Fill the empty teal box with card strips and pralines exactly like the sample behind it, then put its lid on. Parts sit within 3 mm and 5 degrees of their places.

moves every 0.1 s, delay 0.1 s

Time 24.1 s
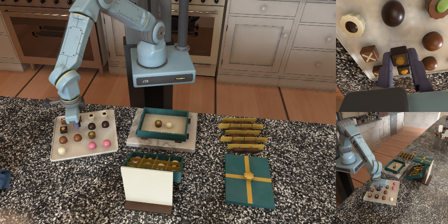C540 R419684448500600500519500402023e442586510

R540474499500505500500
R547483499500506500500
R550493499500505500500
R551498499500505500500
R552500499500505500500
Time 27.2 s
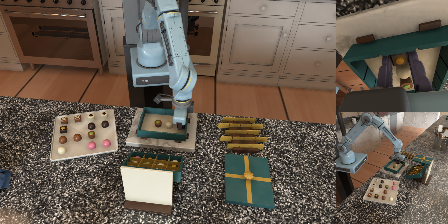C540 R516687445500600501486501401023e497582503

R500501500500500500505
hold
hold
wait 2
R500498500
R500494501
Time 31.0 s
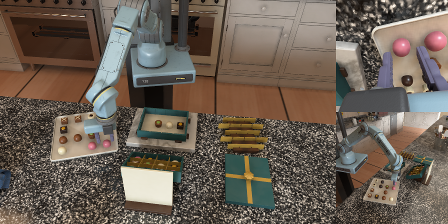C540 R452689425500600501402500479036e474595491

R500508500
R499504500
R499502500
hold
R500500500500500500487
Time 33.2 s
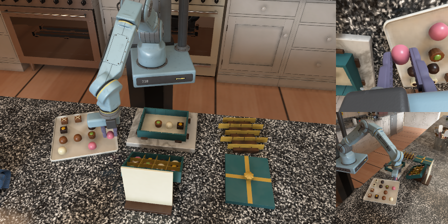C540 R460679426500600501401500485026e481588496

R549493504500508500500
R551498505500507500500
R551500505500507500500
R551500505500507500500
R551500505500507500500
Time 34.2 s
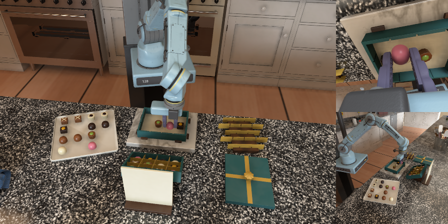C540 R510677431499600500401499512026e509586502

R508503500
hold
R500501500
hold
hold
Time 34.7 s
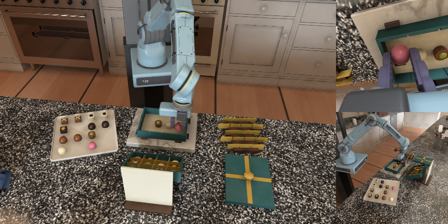C540 R515679431499600500401499513026e512587502

R499502500501501500500
R498505500
R499508500
R500510501
R500512500
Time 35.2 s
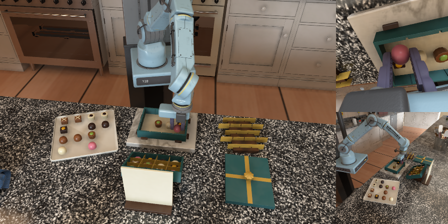C540 R515681431499600501401499514026e512588501

R500513500
R500511500
R501508500
R501505500
R500503500500500500510
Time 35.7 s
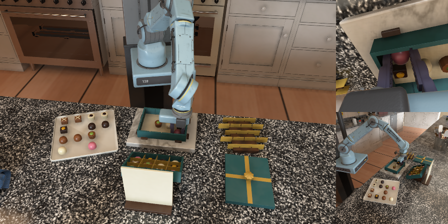C540 R515687431499600501401499514026e512591499

R500501500500500499506
hold
R500500500500500500500
R500498500
R501489500
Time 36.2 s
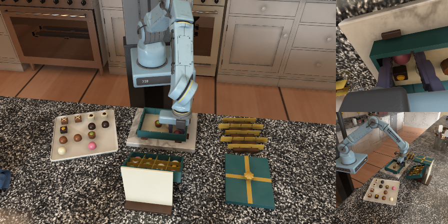C540 R515688431500600501401500514032e512591498

R498480500
R480485503
R463497505e485491502
R471510503
R491517501
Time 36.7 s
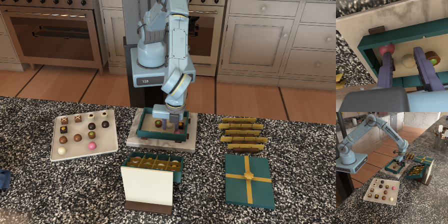C540 R505682432500600501401500514032e507587500

R505514499
R508506499
R507501500
R505501499
hold
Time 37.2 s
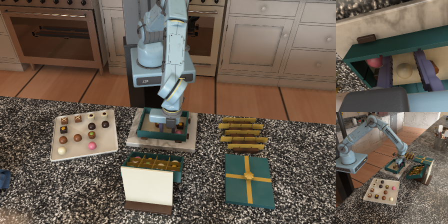C540 R507687432500600501401500514032e509589499

hold
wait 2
R499498500
R498494501
R498486501
R496479501
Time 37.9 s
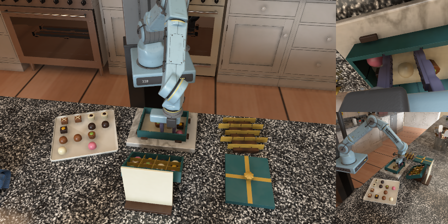C540 R507686432500600501401500514032e509589499

R480479505500498500500
R461483511500495500500
R450489514500494500500
R448495514500494500500
R448499514500495500500
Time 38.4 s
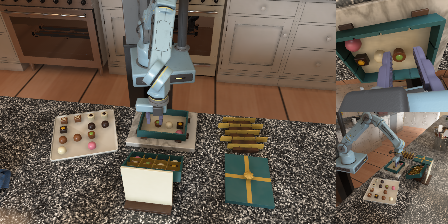C540 R493677436500600501400500508032e500581504

R448499514500495500500
R448499515500495500500
R448500515500495500500
R447501515500494500500
R447500514500494501500
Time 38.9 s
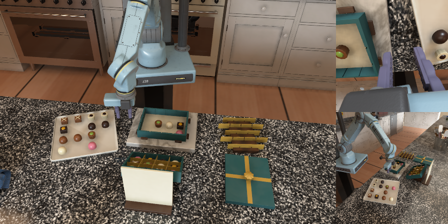C540 R465677445500600501400500498032e484576507

R447500514501495501500
R448500515500495500500
R448501515500495500500
R449503514500495500500
R454511512500495500500
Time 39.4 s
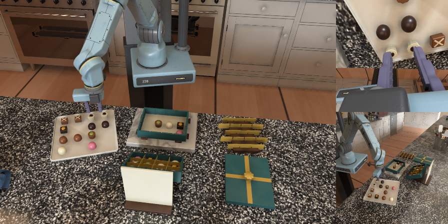C540 R433677454500600501401500487032e463576510

R460519511500495500500
R475520507500496500500
R487516504500497500500
R496508501
hold
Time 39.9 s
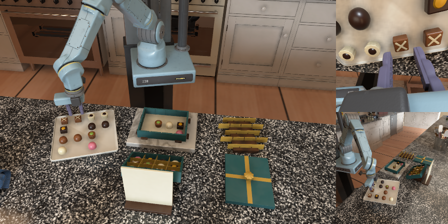C540 R418685458501600501402501479032e454581508

R500500500
hold
R500501500
R500506499
R500512499
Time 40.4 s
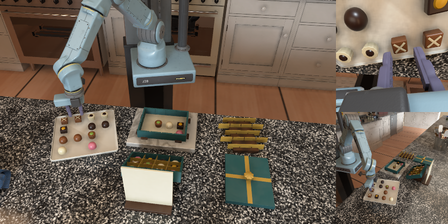C540 R418687458500600501402501479032e454582507

R500515500
R500514500
R500508500e502505495
R499504500
R500502500
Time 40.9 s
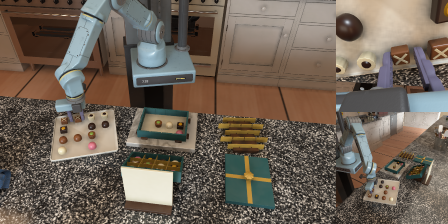C540 R418692458501600501402501479032e453585505

hold
hold
R500500500500500501487
hold
R500500500500500500500
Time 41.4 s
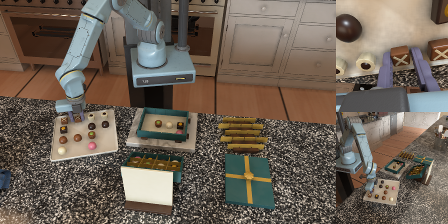C540 R418693458500600501402500479025e453585504

hold
R500500500500500500492
hold
hold
R500489500500500500504
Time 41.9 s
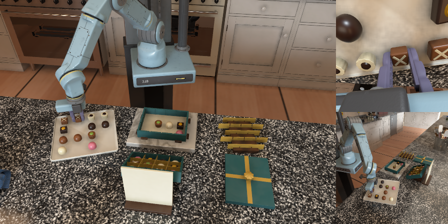C540 R418692458500600501402500479023e454585504

R502477499
R514467496500502500500
R529465492500505500500
R541474489500506500500
R547485487500506500500
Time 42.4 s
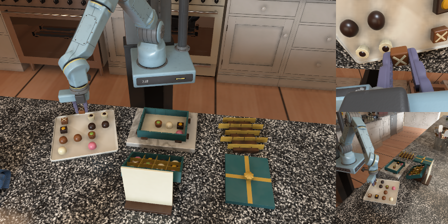C540 R426678455500600501401500484023e460578509

R552493485500506500500
R553498485500505500500
R552500486500505499500
R552501486500505499500
R552500486500505500500
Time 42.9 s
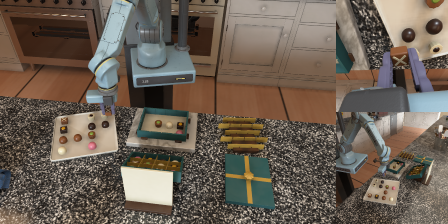C540 R457676447500600501400500496023e479576508

R553500485500506500500
R552500485500506500500
R552500486500505500500
R552500486500505500500
R553501486500505499500
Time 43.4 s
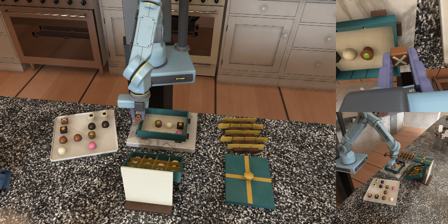C540 R483676439499600501400499505023e492578506

R550503486500505499500
R545505488500505500500
R533506491500504500500
R519507494
R508504497
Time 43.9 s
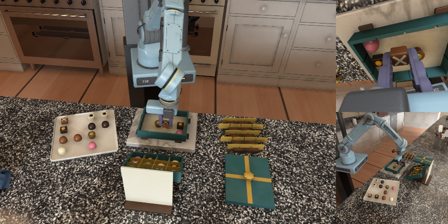C540 R505678433500600501401499514023e506584502

hold
hold
R500500500
R500502500
R500507500
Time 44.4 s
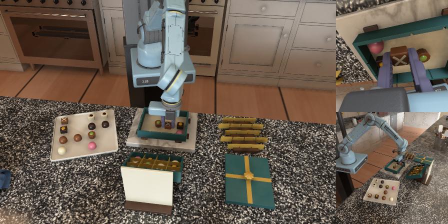C540 R506679432500600501401500514023e507585502

R499513500
R499515500
R500514500e505507495
R500511500
R501508500
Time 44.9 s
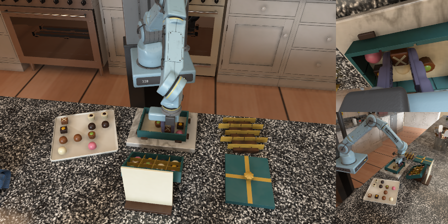C540 R506686432500600501401500514023e508589499

R500504500
R500503500500500500510
R500502500500500500505
hold
hold
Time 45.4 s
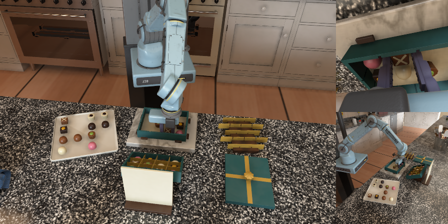C540 R506688432500600501401500514028e508589499

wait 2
R501498500
R501494500
R501486500
R497479501
R482478505500497500500
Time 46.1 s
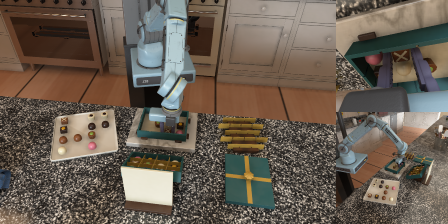C540 R507683432500600501401500514028e508587501

R464482510500495500508
R454489513500493500500
R452495514500492500500
R452499514500493500500
R451500514500493500500
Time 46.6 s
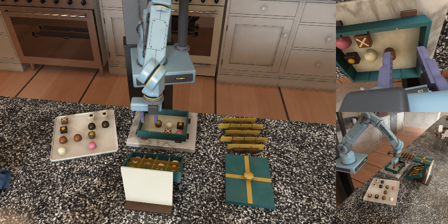C540 R486677439500600501400500502036e494579505

R451499515500493500500
R452500514500493500500
R452502514500493500500
R452504514500493500500
R459512513501493501500
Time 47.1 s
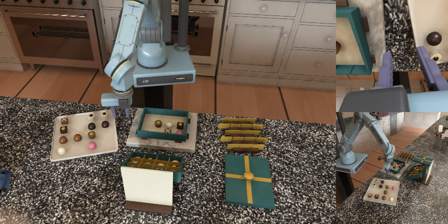C540 R460677447501600501401501489036e478576508

R466520510500493501500
R478520506500495500500
R489514503500497500500
R496507501
R499502500
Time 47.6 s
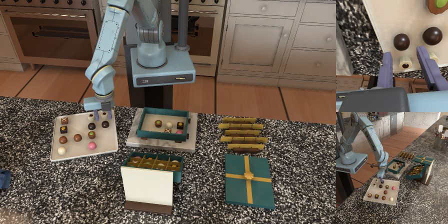C540 R447686451500600501402500479036e471579505

R500500500
hold
R500501500
R500506500
R500512500
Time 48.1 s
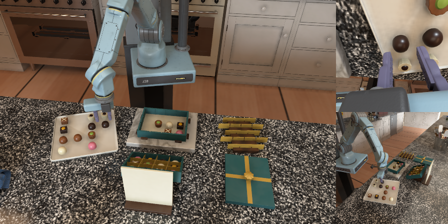C540 R446686451500600501402500479036e471579505

R500515500
R500513501
R500509500
R500504500
R499502500
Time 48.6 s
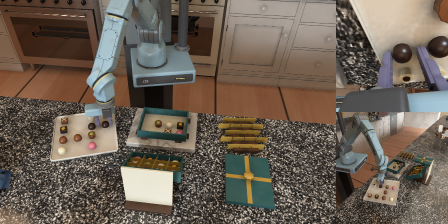C540 R446692451500600501402500479036e470582502

hold
hold
R500500500500500500487
hold
hold
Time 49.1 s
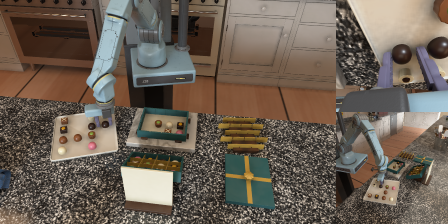C540 R446693451500600501402500479029e469582502

hold
R500500500500500500492
hold
hold
hold
R500489500
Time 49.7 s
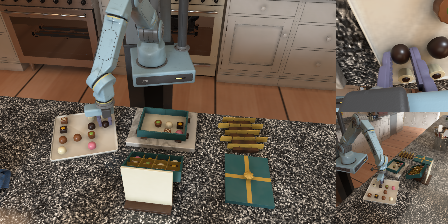C540 R446693451500600501402500479026e469582502

R503477499500501500500
R514468496500504500500
R526465491500507500500
R537472487500509500500
R544484486500509500500e532498501
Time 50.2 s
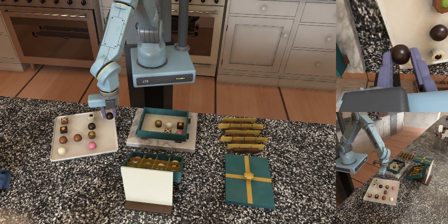C540 R454678448500600501401500487026e475577507

R548493484501509500500
R550498484501508500500
R549500484500508500500
R549501484500508500500
R547503485500508500500
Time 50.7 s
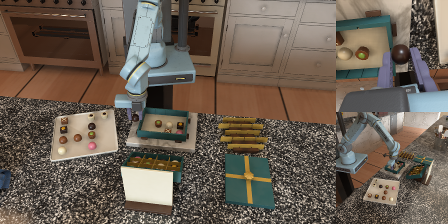C540 R480676439500600501400499503026e491578505

R541505486500508500500
R530507490499506499500
R518507494499503499500
R507504498500501500500
hold
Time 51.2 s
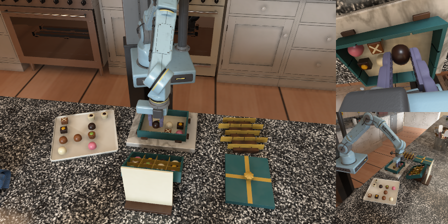C540 R496679434500600501401500514026e502583502

hold
hold
hold
R500507500
R500514500
R500517500
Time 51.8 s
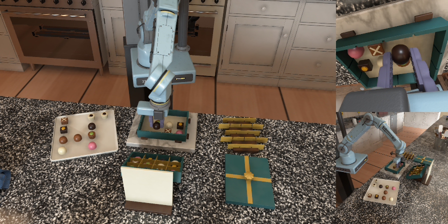C540 R496681434500600501401499514026e503584501

R500515500
R500511500
R500508500
R500505500
R500503500500500500510
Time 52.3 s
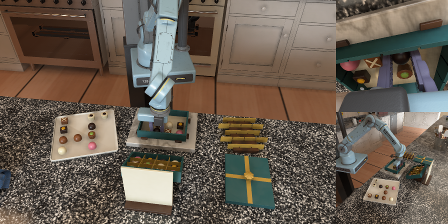C540 R496687434500600501401499514026e503588499

R500501500500500500506
hold
hold
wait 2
R501498500
R501495500
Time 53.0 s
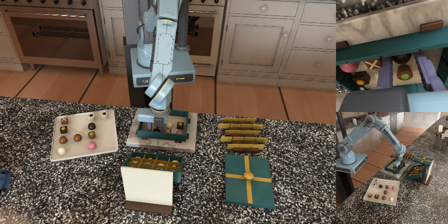C540 R496687434500600501401499514032e503588498

R501486500
R497479500
R479478496500498500500
R459481491500495500504
R446489489500494500500
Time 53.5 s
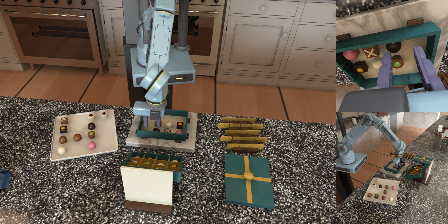C540 R491679432499600501401499511032e501584501

R446496489500494500500
R445499488500494500500
R444500488500494500500
R445500489500494500500
R444500489500494500500
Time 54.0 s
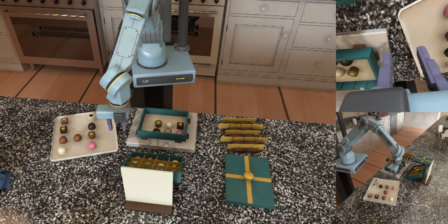C540 R461676427500600501400500500036e483587496

R444500488500494500500
R445500489500494500500
R446501489500494500500
R445503489499494500500
R449511489499494500500
